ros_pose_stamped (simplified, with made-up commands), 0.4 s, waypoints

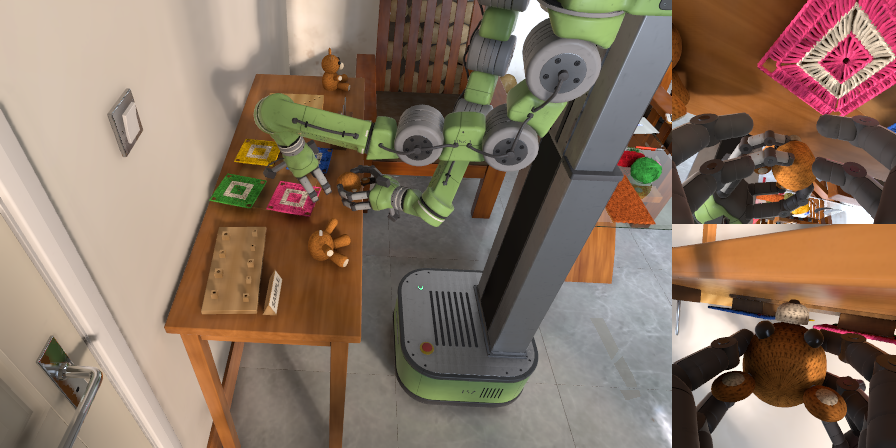R 426 -1 835, 80 -56 -23, 53 83 -18, 44, tips 20 -29 145, 18 30 145, -18 31 144, -18 -31 145. L 512 64 872, -31 -17 -93, 48 -88 0, 43, tips 18 30 131, 18 -29 130, -18 -30 130, -18 30 130. Base. Camera 430 984 1643, 2 -72 -70, -100 -5 2
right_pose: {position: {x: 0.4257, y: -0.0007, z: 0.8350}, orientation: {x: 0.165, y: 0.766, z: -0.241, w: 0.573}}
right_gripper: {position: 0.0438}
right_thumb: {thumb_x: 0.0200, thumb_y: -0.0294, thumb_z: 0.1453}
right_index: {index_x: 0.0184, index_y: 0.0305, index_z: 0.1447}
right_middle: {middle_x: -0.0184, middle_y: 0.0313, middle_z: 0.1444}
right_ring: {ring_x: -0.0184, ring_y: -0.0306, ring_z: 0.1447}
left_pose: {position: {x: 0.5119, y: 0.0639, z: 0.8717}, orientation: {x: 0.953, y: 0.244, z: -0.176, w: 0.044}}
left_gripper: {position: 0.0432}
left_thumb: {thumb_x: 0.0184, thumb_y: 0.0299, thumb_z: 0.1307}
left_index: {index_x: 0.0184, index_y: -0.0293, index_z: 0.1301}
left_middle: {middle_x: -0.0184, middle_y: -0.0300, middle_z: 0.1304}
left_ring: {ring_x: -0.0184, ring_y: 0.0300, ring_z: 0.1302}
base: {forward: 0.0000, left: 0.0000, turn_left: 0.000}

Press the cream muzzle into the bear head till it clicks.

right_pose: {position: {x: 0.4258, y: -0.0006, z: 0.8501}, orientation: {x: 0.165, y: 0.766, z: -0.241, w: 0.573}}
right_gripper: {position: 0.0291}
right_thumb: {thumb_x: 0.0181, thumb_y: 0.0146, thumb_z: 0.1204}
right_index: {index_x: 0.0184, index_y: -0.0287, index_z: 0.1048}
right_middle: {middle_x: -0.0184, middle_y: -0.0278, middle_z: 0.1053}
right_ring: {ring_x: -0.0184, ring_y: 0.0292, ring_z: 0.1046}
left_pose: {position: {x: 0.5321, y: 0.1240, z: 0.9218}, orientation: {x: 0.926, y: 0.314, z: -0.195, w: 0.074}}
left_gripper: {position: 0.0437}
left_index: {index_x: 0.0184, index_y: -0.0296, index_z: 0.1302}
left_middle: {middle_x: -0.0184, middle_y: -0.0296, middle_z: 0.1304}
left_ring: {ring_x: -0.0184, ring_y: 0.0295, ring_z: 0.1303}
base: {forward: 0.0001, left: 0.0000, turn_left: 0.000}
